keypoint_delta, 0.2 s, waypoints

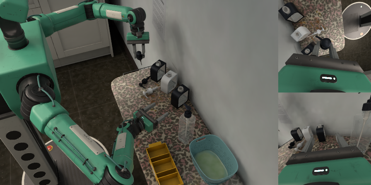R 36 1023 860, 74 6 66, 67 1 -75, 76. L -53 915 1145, 1 96 -27, -100 3 6, 31. Base. Camera 1882, -4 72 69, 100 6 0

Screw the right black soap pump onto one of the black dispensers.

R521511552500504500500504500 L476479564541478445479481454 B500500500
